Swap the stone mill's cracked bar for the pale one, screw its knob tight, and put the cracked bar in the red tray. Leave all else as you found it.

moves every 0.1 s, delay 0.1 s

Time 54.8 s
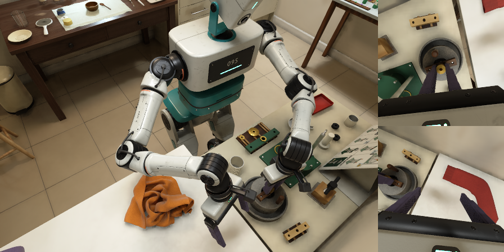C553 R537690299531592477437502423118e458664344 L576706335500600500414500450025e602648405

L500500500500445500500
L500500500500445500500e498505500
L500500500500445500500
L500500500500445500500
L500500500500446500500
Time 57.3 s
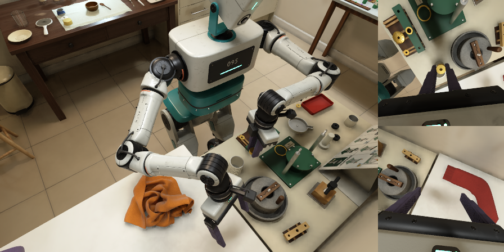C553 R537690299531592477437502423118e458665344 L563696371501600498526498403025e623640414

L477529535502519500500
L475538525501519500500
L477544518501517501500
L481545513500514501500
L489541507500508500500e493528501
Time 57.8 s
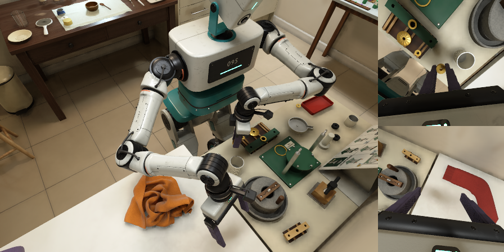C553 R537690298531592477437502423118e458664344 L551713388500600500491500400025e621649414

L496535503
L500525501
L501515499
L500506499
hold
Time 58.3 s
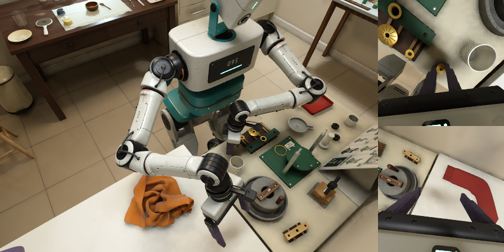C553 R537690299531592477437502423118e458664344 L548730390500600500484500401025e618659415

hold
hold
L500500500500500500521
hold
hold
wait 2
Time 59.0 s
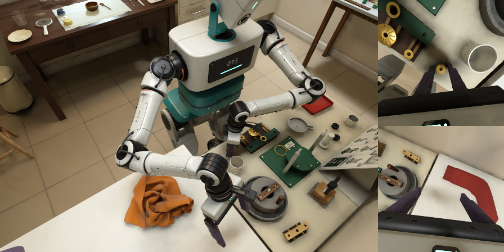C553 R537690299531592477437502423118e458664344 L548730390500600500484500401046e618659415

hold
L500497500
L500491500
L500481500
L501469499
L502459497499503500500
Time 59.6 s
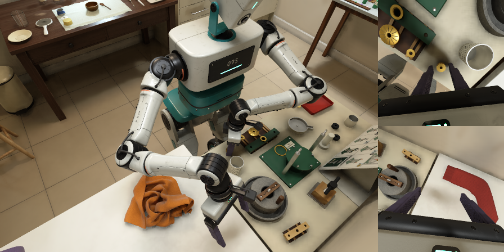C553 R537690298531592477437502423118e458664344 L548726390500600500484500401046e619657414

L503453495497507498500
L507453488496511496540
L511458477495514495540
L516468466495516494540
L520481458495517494540
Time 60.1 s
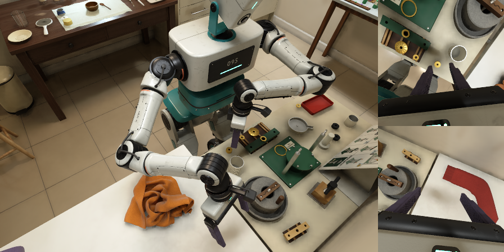C553 R537690299531592477437502423118e458664344 L551702384504600493469495405061e619643412

L523491454495516494536
L525496452495516493500
L524498451495516493500
L524498451494516492500
L523499453494516492500
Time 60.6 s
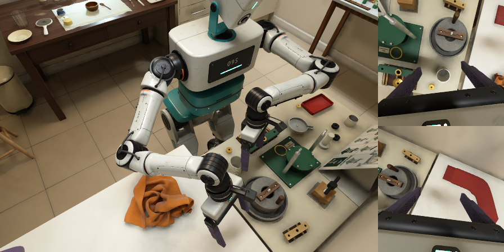C553 R537690299531592477436502423118e458664344 L563696359512598483440494420119e618636411

L521499457495515492500
L517499465496514492500
L511499476496513492500
L506500487497509494500
L502500495
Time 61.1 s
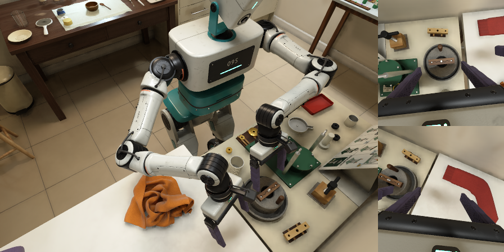C553 R537690298531592477436502423118e458664344 L574695339520594471420499440119e614634410

hold
hold
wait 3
L500501501
hold
L500501500
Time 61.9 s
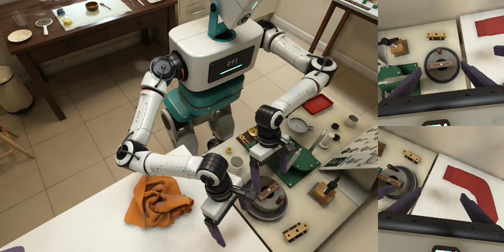C553 R537690299531592477437502423118e458664344 L574695338522593469418500443119e614634410

hold
hold
L500505499500500500497
L502510497
L504518495
L505525493
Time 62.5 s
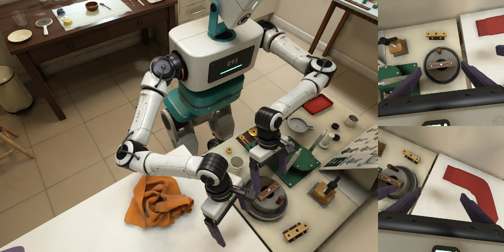C553 R537690299531592477437502423118e458664344 L575697337522593470418500443119e614635410

L504526493
L502523496
L501517498
L500512500
L500506500
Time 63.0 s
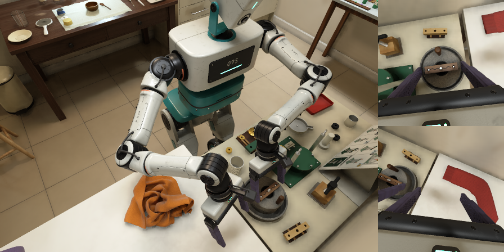C553 R537690298531592477437502423118e458664344 L576710335522593470418500443116e614641409

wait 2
L500500500500500500460
L500500500500500500460
L500500500500500500460
hold
L500500500500500500460
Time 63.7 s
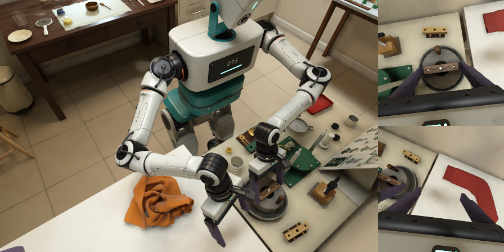C553 R537690299531592477437502423118e458664344 L576711335522593469418500443101e614642409

L500500500500500500490
L500499500500500500490
L500493500500500500490
L500487500
L500480500
R501500500 L500475502
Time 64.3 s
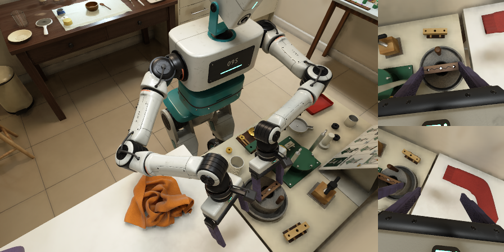C553 R537690299531592477437502423118e458664344 L576709335522593469418500443099e614641409

R506501501501502501500 L501471511
R514501501501504501500 L503471522
R527502502501506501500 L505483537
R539503503501507501500 L507497548501498501500
R547504504501508501500 L510505552502497501500
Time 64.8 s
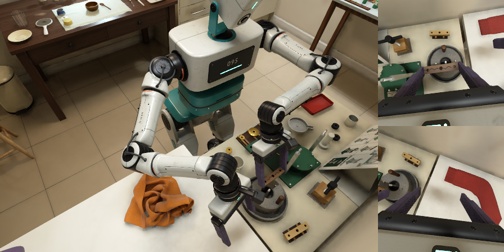C553 R543690299529593477432503426118e465664342 L577695344521593469418500443099e621634413

R551504504500508501500 L513507552503497501500
R553504504500507501500 L521507549503496501500
R553504505501507501500e554494505 L530507544502496501500
R553506505500507501500 L538507538502496501500
R552510505500507501500 L543507533502497501500
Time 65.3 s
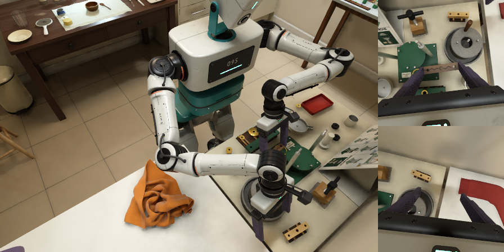C553 R571693302522594476422502437118e492662342 L587698371521593471421499438099e638635428

R549519503500508500500 L546507529503497501500
R544527503500508500500 L547506525502496501500e525501548
R534534502500507500500 L544506521502496500500
R525535502499507500500 L540504517502497500500
R515528500499507500500 L529503511501498500500
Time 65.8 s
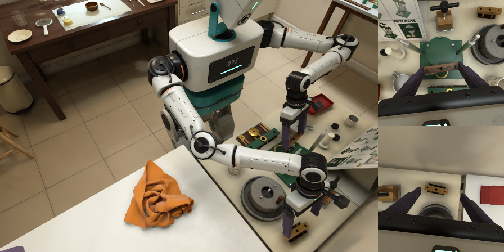C553 R596705304516595474414501449118e517657351 L611701386521595476425499433099e653637453

R508518500500505500500 L518502507501498500500
R503509499500503500500 L508501503501498500500
hold
hold
R500500500 L500500500
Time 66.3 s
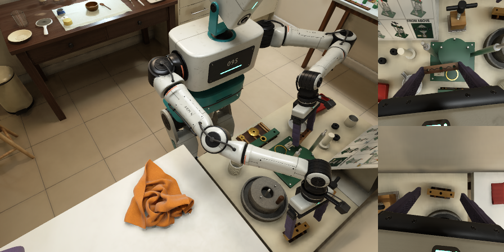C553 R600713304513595472410500456118e524658355 L620702390521595478428500431099e655638461

R500502500
R500507500
R499514499
R499522499
R499527499
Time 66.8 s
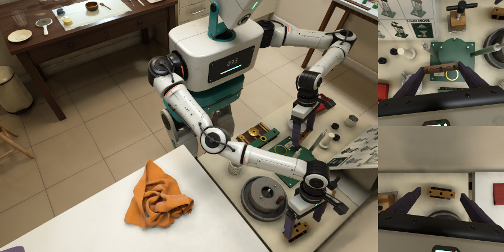C553 R600716304514595472410500456118e524659356 L620702390521595478428500431099e655638461

R499524500
R500517500
R500508500
hold
R500500500
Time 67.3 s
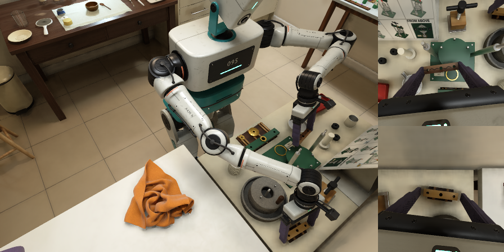C553 R600727304513595472410500456118e524663357 L620702390521595478428500431099e655638461

R500500500500500500460
R501500500500500500460
R500500500500500500460
R500500500500500500460
R500500500500500500490
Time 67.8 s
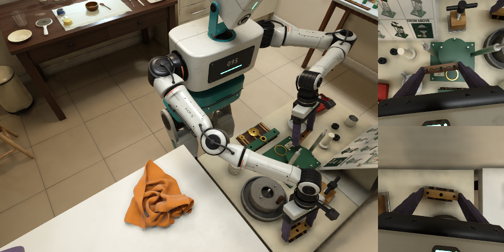C553 R600727304514595472410500456099e524663357 L620702390521595478428500431099e655638461

R500500500500500500490
R500499500500500500490
R500493500
R500485500
R499472502500499500500
R498460503500498500500
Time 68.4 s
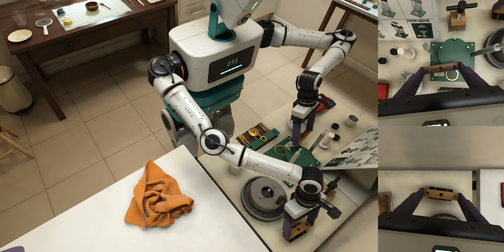C553 R600722304514595472410500455099e523662357 L620702390521595478428500431099e655638461

R496452505500497500500e493488491
R494449508501497500500
R489450514501497500500
R485454520500497501500
R478469529500498501500e477496486
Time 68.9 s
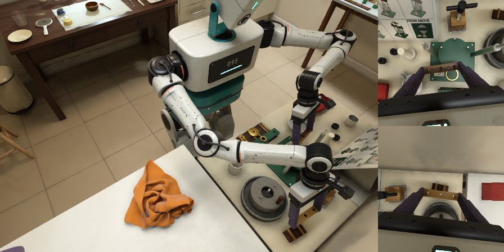C553 R596696309516595473413500450099e518656351 L620702390521595478428500431099e655638461

R472484537501498501500e467498483
R468498542501497501500e461497482
R468507543502497501500e462496485
R471513541502497501500e466493488
R475516536502497501500e472490491
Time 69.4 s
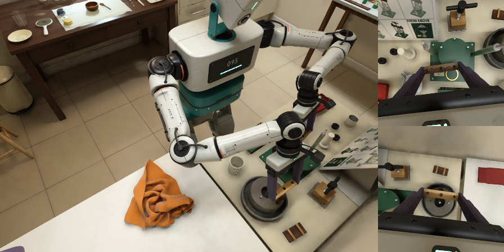C553 R580691330517595472416500446099e500654342 L620702390521595478428500431099e655638461

R482514525502497501500e479493494
R489510515
R495506508
hold
R500500500500499500500
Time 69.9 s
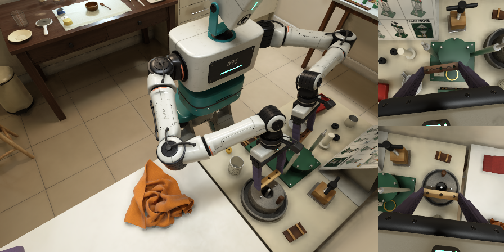C553 R573696339518595474418500443099e491652339 L620702390521595478428500431099e655638461

R500500500
hold
R500501500
R502504497
R504508493
R507513490500501500500
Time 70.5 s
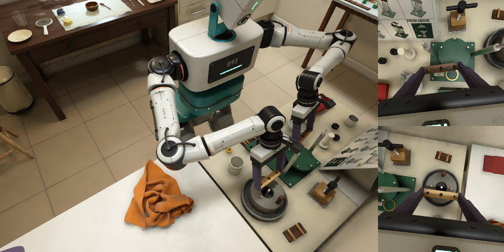C553 R573697339518595474418500443099e491652339 L620702390521595478428500431099e655638461

R507516488
R505516492
R502513496
hold
R500501500
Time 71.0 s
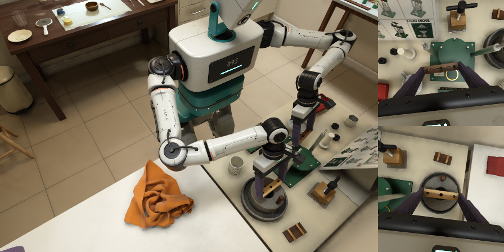C553 R576705335517595474418500443099e492656340 L620702390521595478428500431099e655638461

R500500500
hold
hold
R500503500
R500507500
R500511499
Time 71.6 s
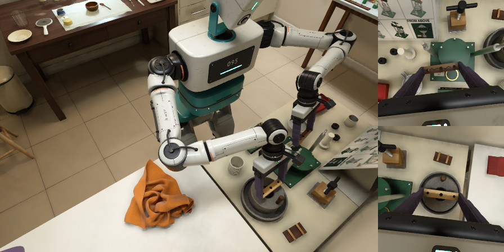C553 R576705334518595474418500443099e492656340 L620702390521595478428500431099e655638461

R500512500
R500512500
R500510500
R500505500
hold
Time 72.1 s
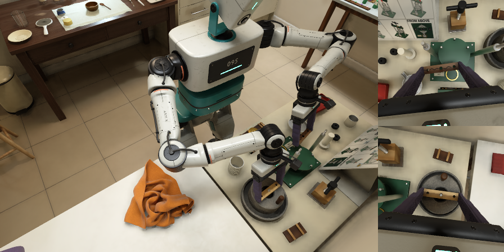C553 R576711334517595474418500443099e491659341 L620702390521595478428500431099e655638461

hold
R500501500500500500517
hold
hold
hold
R500497500
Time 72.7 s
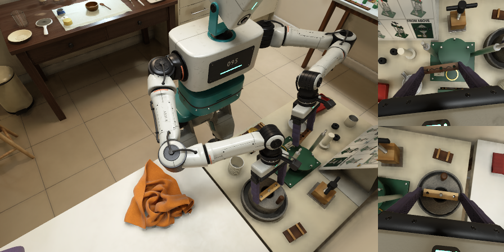C553 R576712334518595474418500443116e491659341 L620702390521595478428500431099e655638461

R500491501
R498482505501497501500
R493473513501492504500
R488470524501488506460
R484473535501485506460e498479496
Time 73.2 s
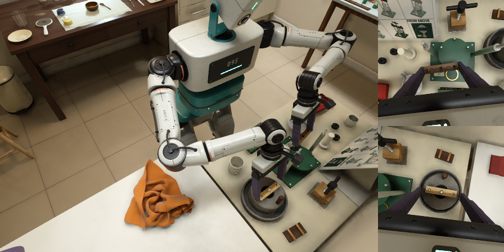C553 R575704337517596476421498439116e491655340 L620702390521595478428500431099e655638461

R480482541502483507460e496477496
R477492546503482507500e496475497
R476500548503482507500e497483498
R475503548504482507460e501488500
R476506548504482507475e503489500
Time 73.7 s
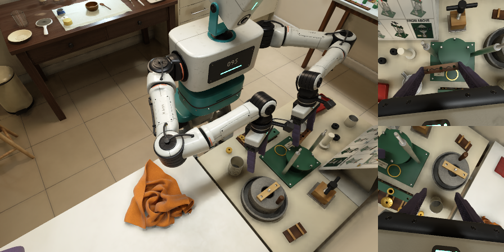C553 R564696359512598483445492417075e489644338 L620702390521595478428500431099e655638461

R476508549504482506500e506496501
R478515545504482506500e507506501
R480527539505482506500e507514502
R485536531505482505500e504522502
R491539520505483504500e501525503
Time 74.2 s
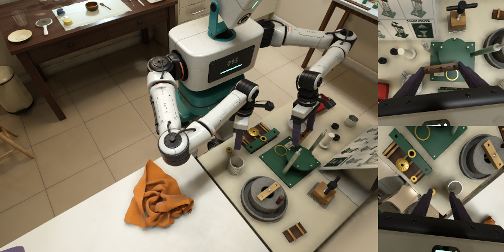C553 R551703384505600492477493403050e492644339 L620702390521595478428500431099e655638461

R495533511504484503500
R497523505504485503500
R499513502503490502500
hold
R500501500500499500500
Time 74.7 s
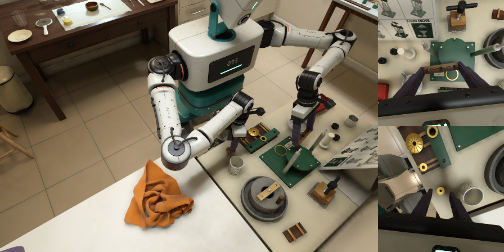C553 R548719390500600500505500400050e492653340 L620702390521595478428500431099e655638461

R500500500
hold
R500503500500500500495
R499508500
R499515500
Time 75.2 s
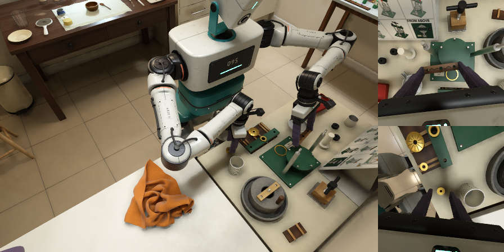C553 R548720390500600500506500400050e492654340 L620702390521595478428500431099e655638461

R499521500
R499521500
R499517500
R499511500
hold
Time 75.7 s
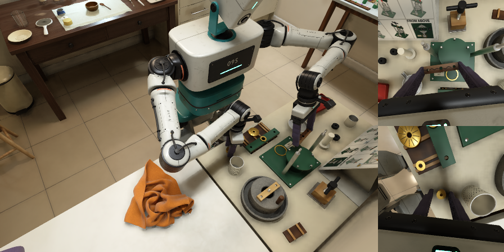C553 R548730390500600500506500400045e491659341 L620702390521595478428500431099e655638461

hold
R500500500500500500460
R500500500500500500460
R500500500500500500460
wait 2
R500500500500500500473
R500499500500499500500
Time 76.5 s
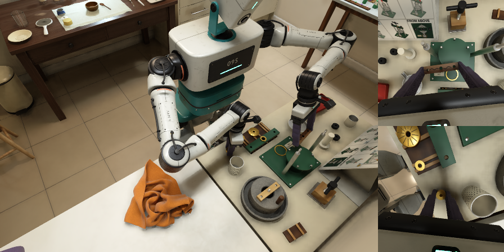C553 R548730390500600500506500400027e491660341 L620702390521595478428500431099e655638461

R501494500500495500500
R501487500500489500500
R500476500500484500500
R500465499500482500500
R501457497500481500500
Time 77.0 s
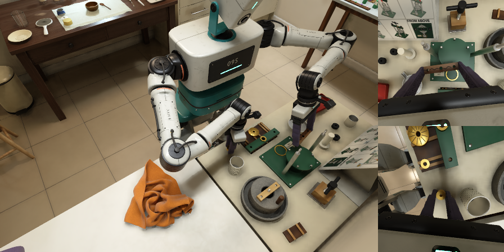C553 R548724390500600500521500402026e491656340 L620702390521595478428500431099e655638461

R503454494500481501500
R508456485500481501500
R513462476500481500500
R517474466500481500500
R520485459500481500500
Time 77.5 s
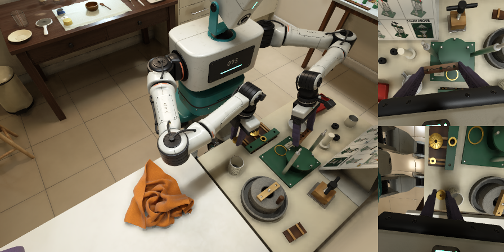C553 R551701383500600500555500416026e491642339 L620702390521595478428500431099e655638461

R522492456500481500500
R523496456499481500500
R523497455499481500500
R522498455499480499500
R522500454499480499500
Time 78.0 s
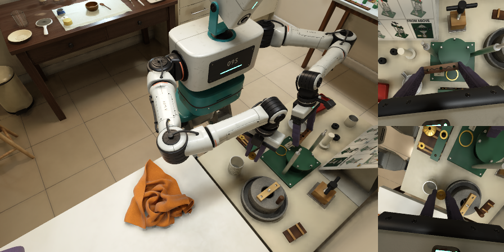C553 R563696360499600501581501441026e492640339 L620702390521595478428500431099e655638461

R521501455499481499500
R519502458499481499500
R516503464498481499500
R511503474498483500500
R507502484499486500500
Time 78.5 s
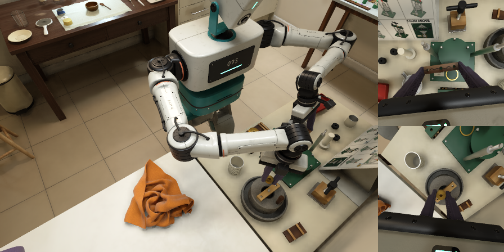C553 R574696337500600501597500474026e499639340 L620702390521595478428500431099e655638461

R504501492499492499500
hold
hold
hold
R500505503
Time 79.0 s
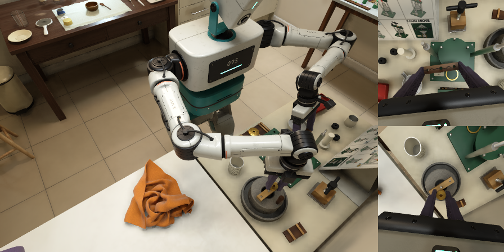C553 R576697333500600500599500487026e501639341 L620702390521595478428500431099e655638461

R501511505
R501517505
R501519504
R500516503
R500511501500502500500
